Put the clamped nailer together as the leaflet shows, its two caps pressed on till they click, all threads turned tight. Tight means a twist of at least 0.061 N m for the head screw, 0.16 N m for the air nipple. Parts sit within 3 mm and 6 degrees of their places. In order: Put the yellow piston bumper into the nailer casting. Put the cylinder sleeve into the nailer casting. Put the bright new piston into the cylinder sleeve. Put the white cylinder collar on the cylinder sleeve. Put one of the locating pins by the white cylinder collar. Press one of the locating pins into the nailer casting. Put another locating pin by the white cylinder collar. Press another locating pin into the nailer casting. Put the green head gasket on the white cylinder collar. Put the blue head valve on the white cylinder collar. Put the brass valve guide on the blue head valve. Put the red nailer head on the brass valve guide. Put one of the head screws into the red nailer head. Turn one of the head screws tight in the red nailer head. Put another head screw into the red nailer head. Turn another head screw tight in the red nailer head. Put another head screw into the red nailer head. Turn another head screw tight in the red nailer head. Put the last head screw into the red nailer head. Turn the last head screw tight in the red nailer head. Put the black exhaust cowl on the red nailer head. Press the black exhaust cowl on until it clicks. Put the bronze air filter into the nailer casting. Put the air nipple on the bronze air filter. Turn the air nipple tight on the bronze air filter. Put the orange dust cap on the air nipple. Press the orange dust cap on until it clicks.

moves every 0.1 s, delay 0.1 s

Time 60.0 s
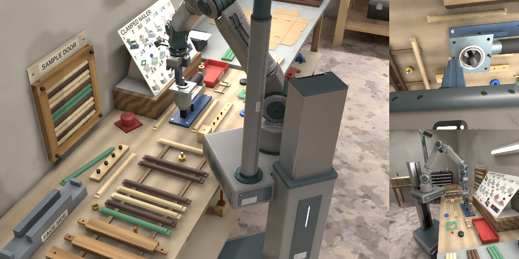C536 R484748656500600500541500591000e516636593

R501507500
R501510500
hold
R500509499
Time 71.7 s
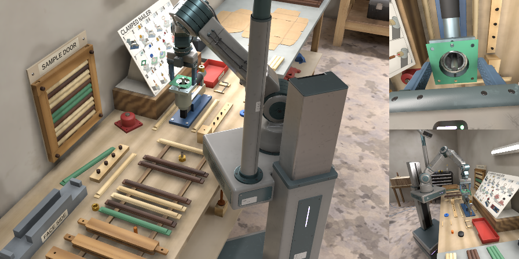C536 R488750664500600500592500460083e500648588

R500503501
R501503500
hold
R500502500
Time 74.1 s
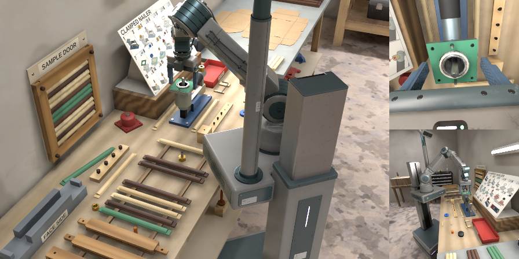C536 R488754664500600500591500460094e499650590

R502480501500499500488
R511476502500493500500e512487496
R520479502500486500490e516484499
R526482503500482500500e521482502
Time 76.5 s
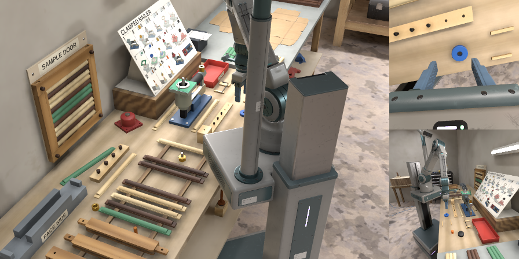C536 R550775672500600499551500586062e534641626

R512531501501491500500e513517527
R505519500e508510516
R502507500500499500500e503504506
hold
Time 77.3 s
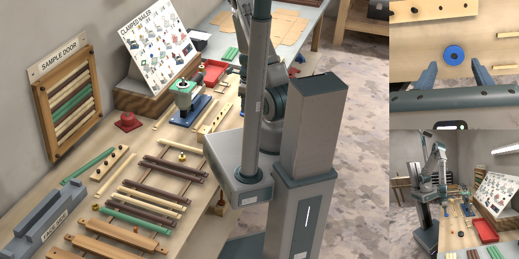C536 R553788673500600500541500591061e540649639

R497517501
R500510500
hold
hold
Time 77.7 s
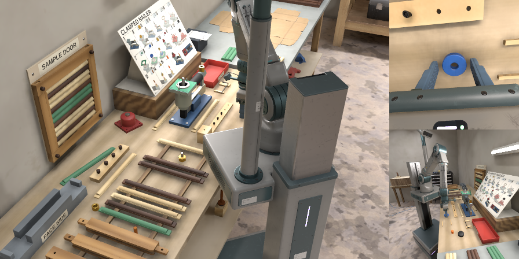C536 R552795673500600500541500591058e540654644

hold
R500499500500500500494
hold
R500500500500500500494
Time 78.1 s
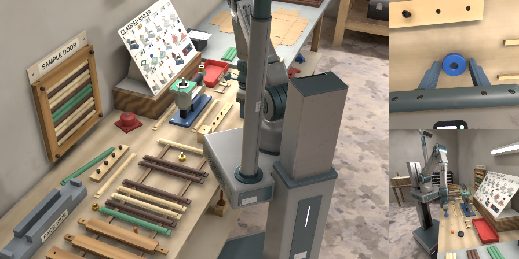C536 R552794673500600500541500591052e541654644

hold
R500500500500500500494
hold
R500500500500500500494
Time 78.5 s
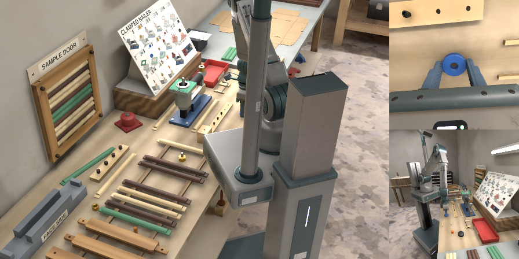C536 R552794673500600500541500591043e541654644

hold
R500500500500500500494
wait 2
R500485500
R499469500
R492456499500498500500
R484453497500496500500
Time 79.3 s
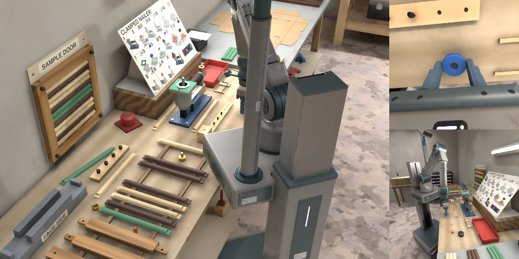C536 R552788673500600500541500591043e539649640

R474454496500494500500e482475456
R467457495500492500500
R460460495500491500500
R458462495500491500500
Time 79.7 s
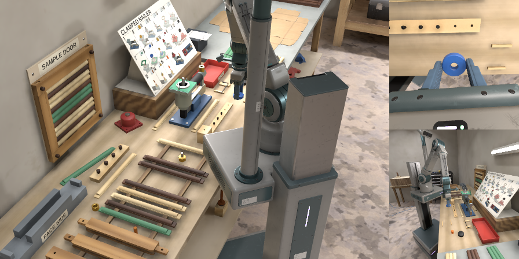C536 R542769672500600500533500594043e533639622

R458464494500490500500
R457464494500490500500
R456466494500490500500
R455468494500489500500e495494478
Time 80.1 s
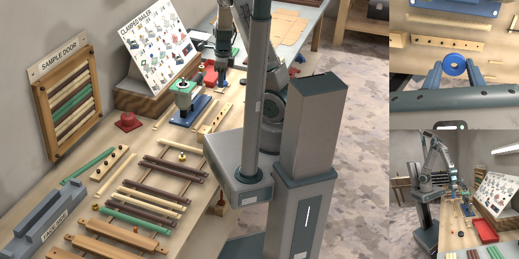C536 R525753669500600500519500598043e531632607

R453472494499489500500e493498482
R450475494499489500500e492500487
R448482493500488500500e489503492
R449490493500488500500e485505495
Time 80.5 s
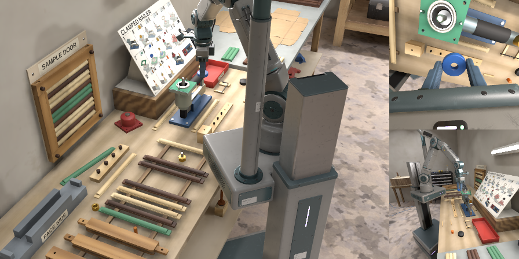C536 R505741666500600500504500600043e529631600

R461503495500491500500e483509500
R477513497500495501500
R491512499500498501500
hold
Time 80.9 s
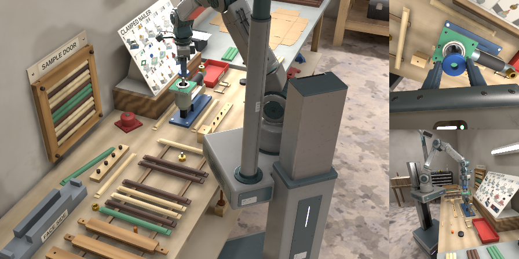C536 R488741664500600500490500600043e523634599

R500500500
hold
hold
R501502500
R501504500
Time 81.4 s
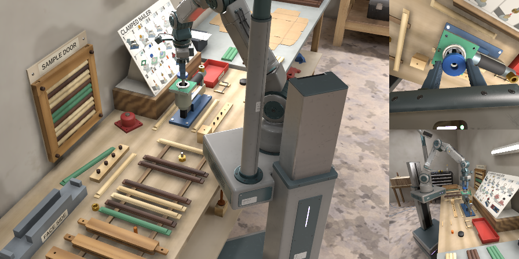C536 R488742664500600500490500599043e522634599

R500508500
R500512500
R500514500
R500514500
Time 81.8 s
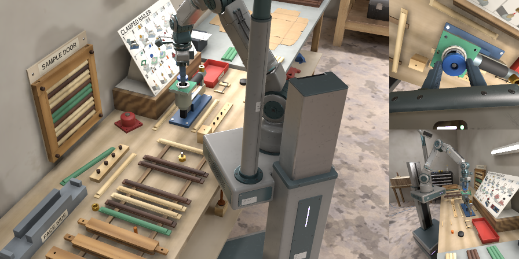C536 R488746664500600500490500600043e521636601

R500512500
R500509500
R500505500
hold
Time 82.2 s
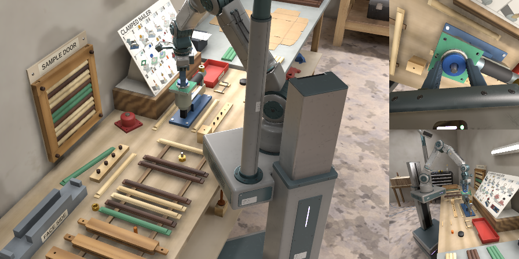C536 R488751664500600500490500600043e519637602

hold
hold
R500499500500500500511
hold
hold
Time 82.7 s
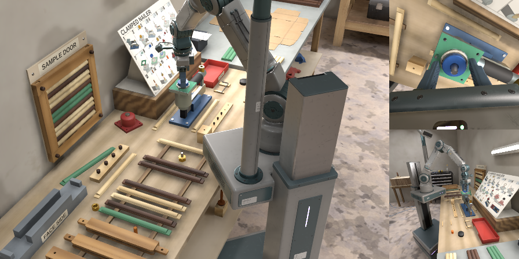C536 R488751664500600500490500600054e519637603

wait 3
R501487500
R499475497500500500493
R491472482500501500500
R481479466500503500495e507489474
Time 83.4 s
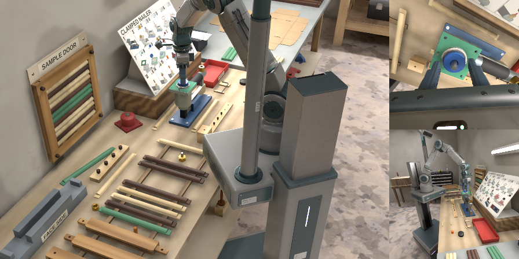C536 R488746663500600500490500600047e521635601

R475490456500504500500e502492472
R473500452500504500500
R474507452500504500500
R474510452500504500500
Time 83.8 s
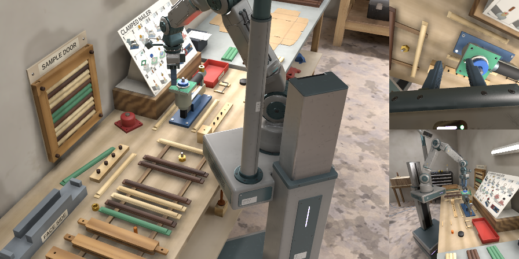C536 R479741647500600500495500600042e523632590

R474513453499504500500
R474515453499504500500
R474517453500504500500
R474516453500504500500e485508477
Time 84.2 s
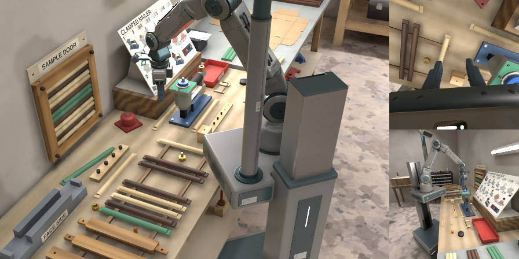C536 R468746627500600500501500600042e520633582

R474516453500504500500e484510476
R474516453500504500500e485511477
R475516454500504500500e485512477
R475516454499504501500e485513477
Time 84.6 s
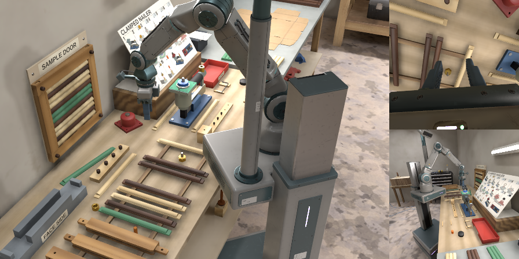C536 R457753607501600501507499600042e513637572

R474516454499504501500
R474516453500504500500
R474516453500504500500
R474516453500504500500
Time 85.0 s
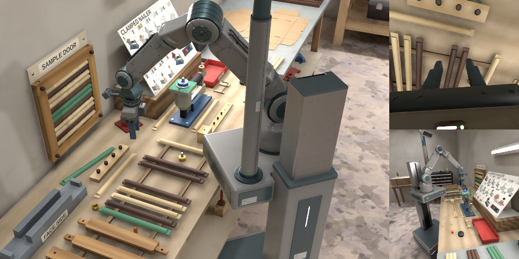C536 R446760588500600500513500599042e507643562

R475516454500504501500
R475516454500504501500
R475516454499504500500
R474516453499504500500e487527474
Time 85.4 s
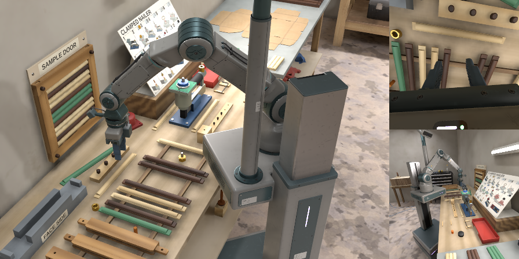C536 R436767568500600501519499598042e501651552

R474516453500504500500
R475517453500504501500
R475520456500504501500
R477524460500504500500
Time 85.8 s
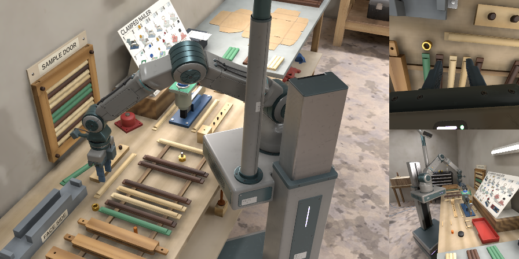C536 R425773548500600500525500597042e495663541

R484527470
R491526483499501501500
R496516494
hold
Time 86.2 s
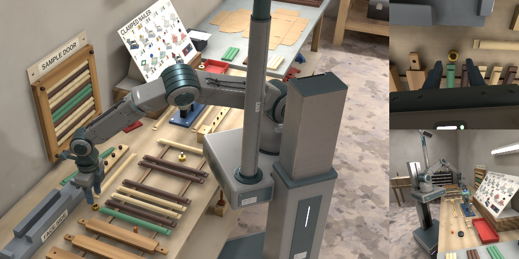C536 R418784535501600500528499596042e490676535

hold
R501499500500500500500
R501501501
R501510501
R501519501500500500496
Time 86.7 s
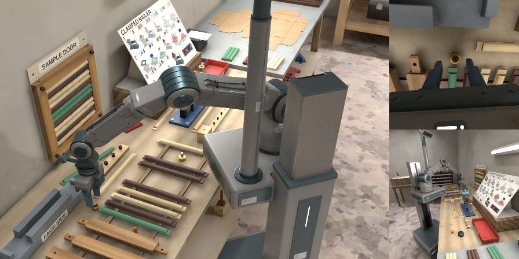C536 R418786534500600500528500596042e490677535

R501522501
R500517501e496512497
R500509500
hold
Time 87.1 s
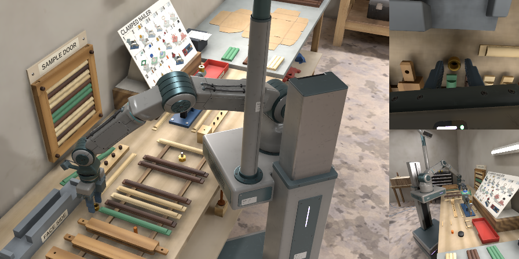C536 R418794535500600500528500596038e488682535

hold
hold
hold
R501500500500500500494
hold
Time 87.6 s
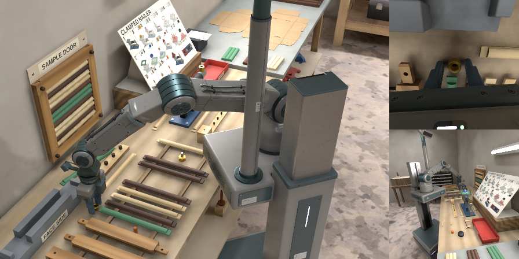C536 R418794535500600500528500596038e488683535

R500500500500500500494
hold
R500500501500500500494
hold
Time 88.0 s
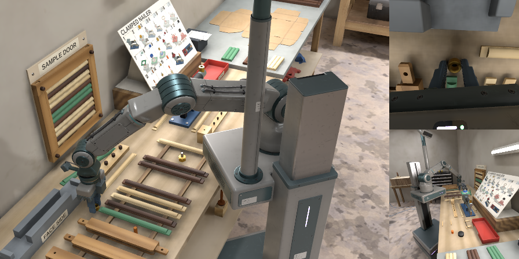C536 R418794535500600500528500596023e488683535

R500500500500500500494
hold
R500500500500500500494
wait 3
R501500500
hold
R501500500
hold
hold
R501485500
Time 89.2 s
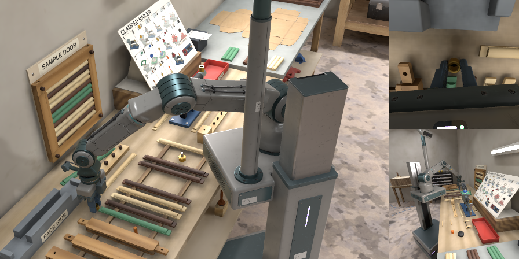C536 R418794535500600500528500596023e488683535

R501469502
R506458510
R512460522500501500500
R518465534
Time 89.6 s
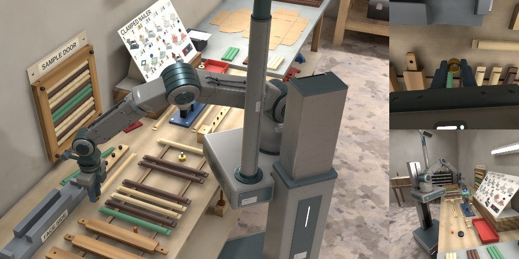C536 R420782537500600500528500596023e491675536

R523473542500501500500e514466516
R526479546500501499500
R527482547500502499500
R526483549
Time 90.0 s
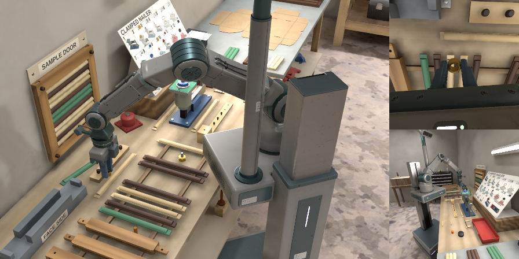C536 R430770557500600500531500595023e498657545

R527484548501502500500
R527484548
R527484548e513480521
R526484548500501499500
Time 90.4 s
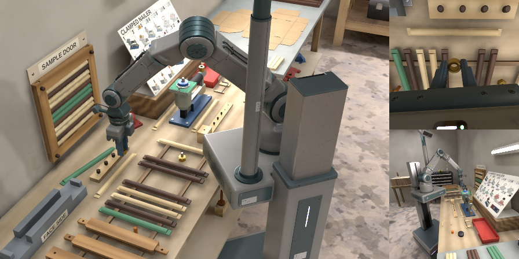C536 R440764575500600500532500595023e502649553

R527484547500502499500
R527484548500502500500
R527484549
R527484548500501500500
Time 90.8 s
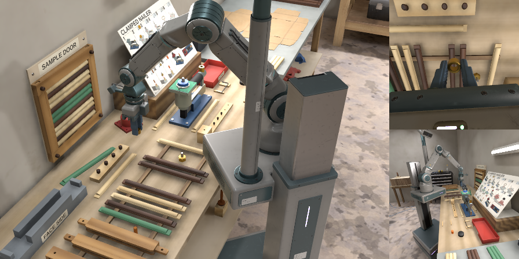C536 R451758595500600500534500594023e508641563

R526484547500502499500
R526484548e512491518
R527484548500502500500e511492518
R527484547
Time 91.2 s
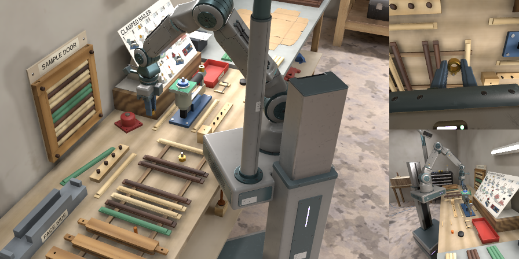C536 R462751616500600500536500593023e514636573

R526483548501501500500
R526484548501501499500
R526484548500502500500
R527484548500502500500
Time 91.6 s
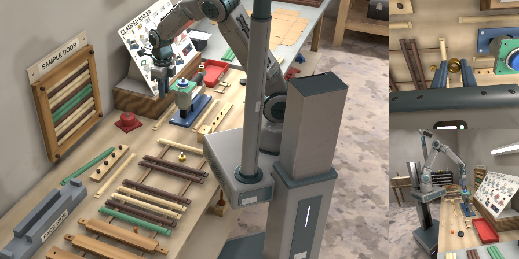C536 R473744636500600500538500593023e518633581

R527485548
R526488548500501500500e501503520
R525494546500502500500
R519505535
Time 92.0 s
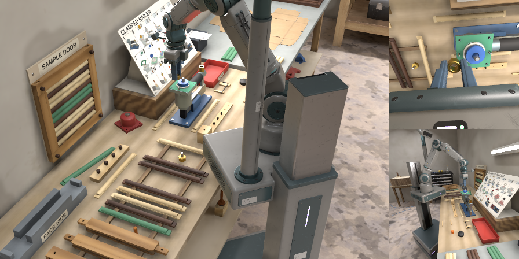C536 R484739656500600500540501592023e521633591

R512513521
R505511509
hold
R500500500
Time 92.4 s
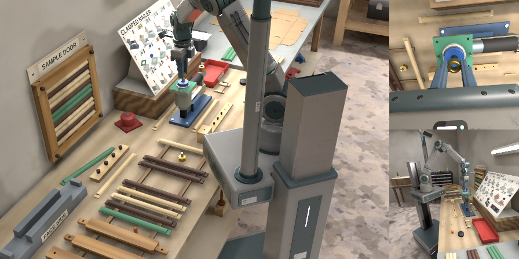C536 R488742664500600500541500591023e519636597

hold
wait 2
R500502499
R500504499
R500508500
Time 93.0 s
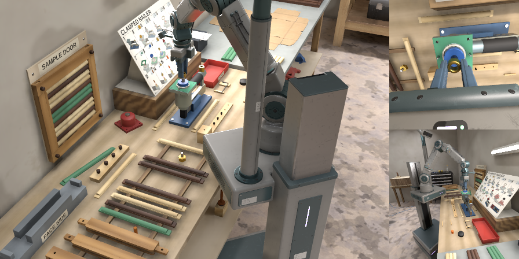C536 R488743664500600500541500591023e519636597

R500511500
R500512500
R500510500
hold
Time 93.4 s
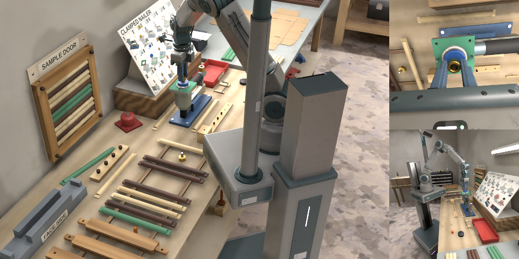C536 R488747664500600500541500591023e517637598

hold
hold
R500500500500500500511
hold
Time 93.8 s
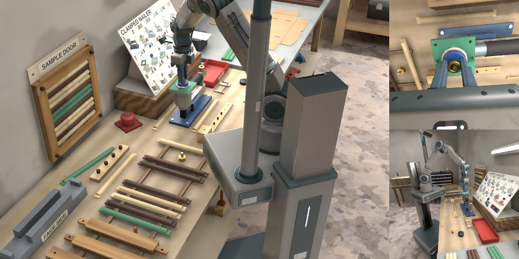C536 R488748664500600500541500591023e516638599

hold
hold
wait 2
R500492500
R498484500500501500519
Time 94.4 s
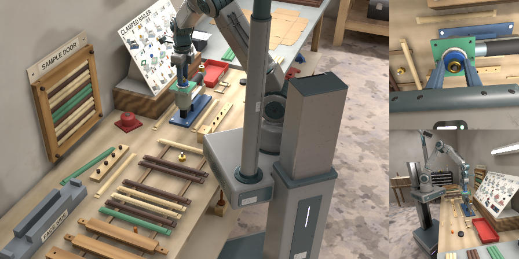C536 R488748664500600500541500591034e516638599

R488481498500507500500
R476485496500513500535
R468490495500517499500e482509489
R466494495500518500511
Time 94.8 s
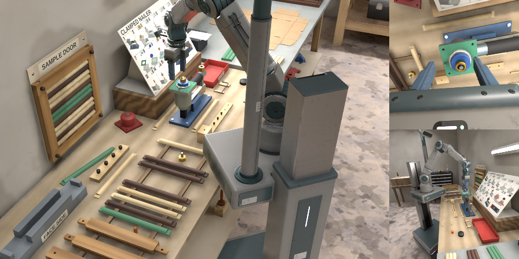C536 R481741663500600500552500585069e516637596

R466500495500518500500
R467505495500518500500
R467510495500518500500
R467513495500518501500
